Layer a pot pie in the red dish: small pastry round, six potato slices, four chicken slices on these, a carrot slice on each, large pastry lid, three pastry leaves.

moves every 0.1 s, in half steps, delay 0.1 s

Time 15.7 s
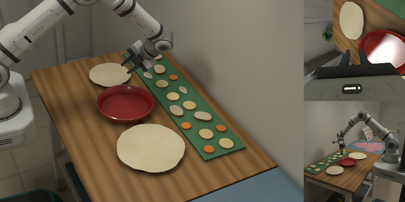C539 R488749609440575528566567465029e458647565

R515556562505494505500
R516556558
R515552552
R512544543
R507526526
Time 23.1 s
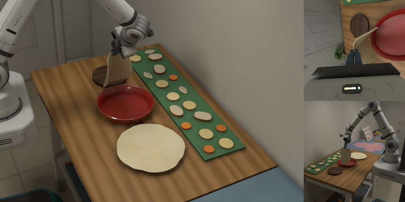C539 R476728605462577551546564439003e435621551

R503528496
R508556491
R515568485
R519564475
R523556466
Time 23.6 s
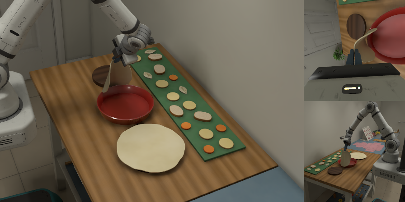C539 R477736604461577551546564439003e441625552

R528550460
R533546455
R535544454498500498500
R535542454
R533542455496500497500
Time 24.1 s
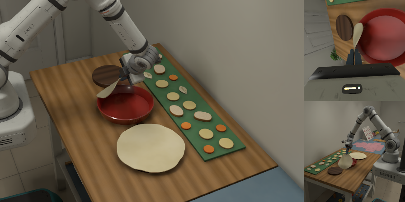C539 R484750594461577551546564439003e452634549

R530542459494500497500
R527542462494500497500
R522538468494500497500
R519536475497500495500
R516536479497500495500
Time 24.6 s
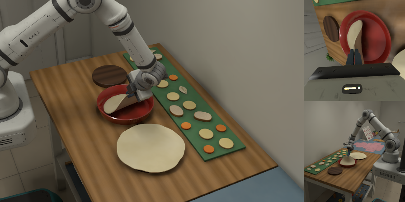C539 R493762582463580548548561436003e460642545

R516538479494500497500
R514538480
R514538482496500497500
R511540484
R511536486498502498500
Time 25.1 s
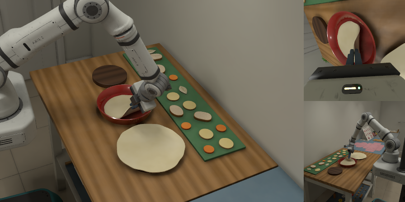C539 R497772577465582546549557434003e465649543

R506522491
hold
hold
hold
hold
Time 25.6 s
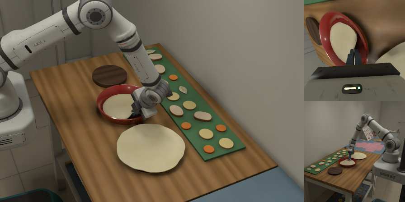C539 R499777575467583545549556434003e468652542

R500500500498500500510
hold
hold
hold
hold
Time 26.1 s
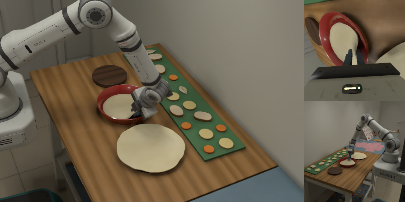C539 R499777575467583545549556433013e468652542

hold
R505486493
R511472486
R514464482
R511460484
R510444488
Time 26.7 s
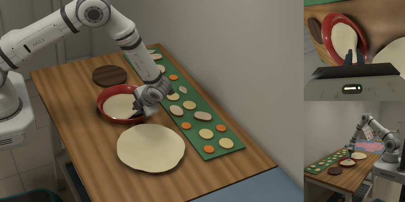C539 R501773572467583545549556433013e466650541

R509430498500498498540
R506440534495500495540
R499466571489500492540
R494492597487500492540
R493506602487500492536
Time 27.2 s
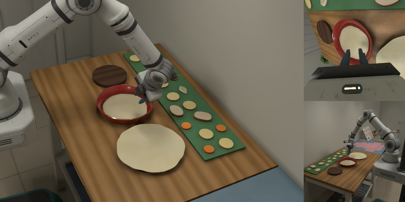C539 R502759578469586541551551431031e459641544

R493512604488500490500
R493514604488500490500
R491514604488500490500
R491514604488500490500
R491512604488500490500
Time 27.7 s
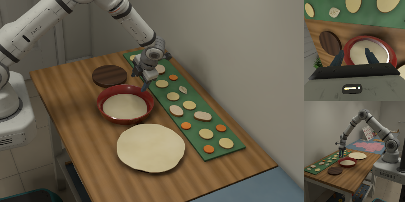C539 R500762606477592531555538426067e455642563

R493512604488500490500
R493512602486500489500
R493514602486500489500
R491514604488500488500
R491512604488500488500
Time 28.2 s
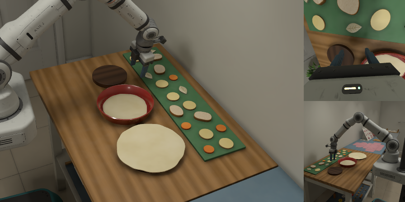C539 R498766633486597518558523422067e450649581

R491512602488500490500
R493512602488500490500
R493512602488500490500
R491512600488500490500
R492512588489500492500
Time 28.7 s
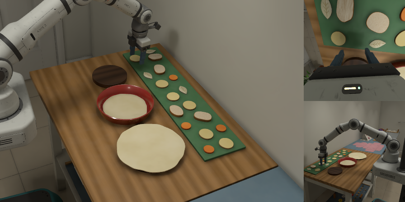C539 R497768658494600507560509420067e445664599

R493508568493500493500
R497504538497500495500
hold
hold
hold
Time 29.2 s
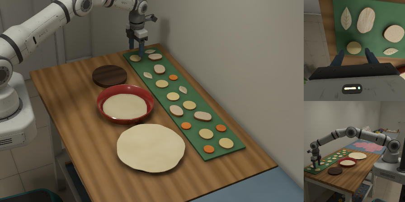C539 R495771676500600500560500420067e442678608

R500512500
R500524500
R498532500
R498530500
R498532498
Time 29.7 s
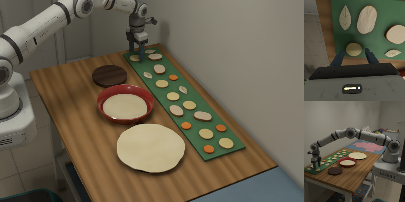C539 R495775676500600500560500420067e443681609

R500530498
R500518500
hold
hold
R498502500
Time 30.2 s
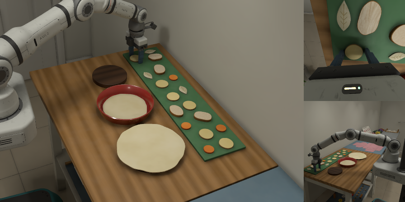C539 R495780676500600500560500420066e443684609

R498500500
R498500500498500500487
hold
R500500500
hold
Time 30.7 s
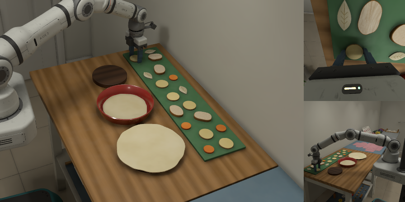C539 R495780676500600500560500420054e443683609

R502500498500500500497
hold
hold
hold
R500468500
R500438492
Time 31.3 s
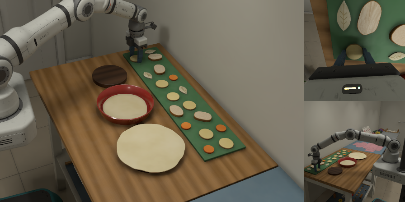C539 R495780676500600500560500420052e443684609

R497432463
R495450428
R496472404
R494490391
R492500389
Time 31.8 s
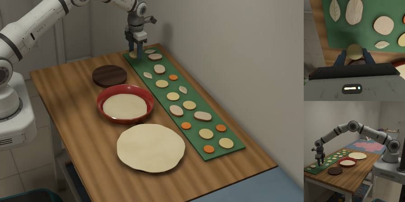C539 R494767663500600500560500420052e442663601

R492500389
R492500389
R492500389
R494500389
R494498389
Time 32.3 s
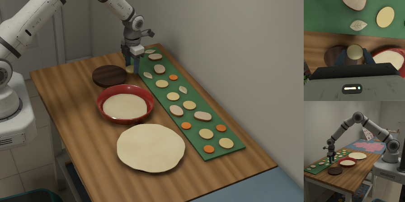C539 R492768633500600500560500420052e442646587

R494498389
R492500389
R494500389500498500500
R494500391
R495500406
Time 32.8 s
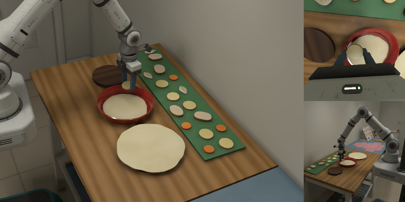C539 R490768603501600500560500420052e444636572

R496500426
R498500459
hold
hold
hold
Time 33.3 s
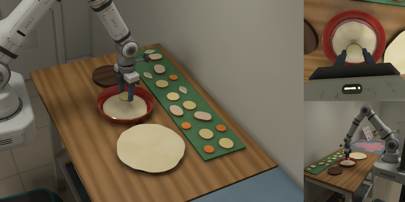C539 R489768587501600500560500420052e444632564

R500504500
R498524500
R498546500
R498550500500500502500
R498540500
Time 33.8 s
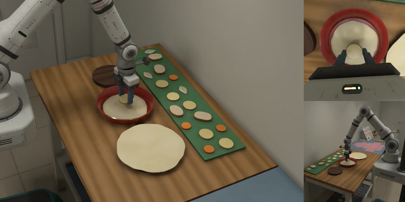C539 R489771587501600500560500420052e447635565

R498530500
R498522500500500498509
R498512500
R500504500500500500500
hold
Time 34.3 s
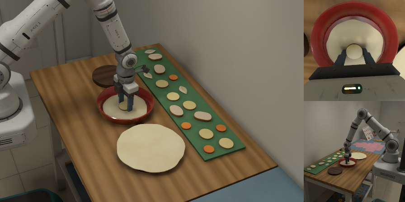C539 R489781587500600500560500420052e451640568

R500498500
hold
hold
hold
R500462500
